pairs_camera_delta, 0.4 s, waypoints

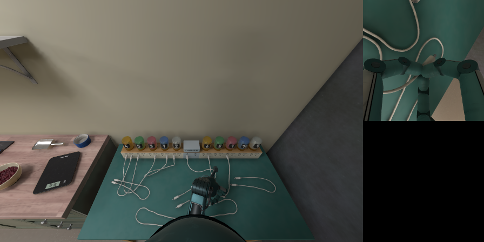R 206 397 663, 63 65 43, 24 37 -90, 1, tips 0 -10 137, 5 3 134, -10 6 137. Base. Head 17 43. Camera 801, 0 -73 -68

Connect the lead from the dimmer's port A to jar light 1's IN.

position x=-61 y=-30 z=+27 rotation rx=-1.0 ry=-13.0 rz=-13.0 grip=+4 thumb thumb_x=+0 thumb_y=+17 thumb_z=-14 index index_x=-17 index_y=-10 index_z=-16 middle middle_x=+20 middle_y=-12 middle_z=-20 | base forward=+0 left=+0 turn_left=+0.0 | head pan=-0.1 tilt=+0.0
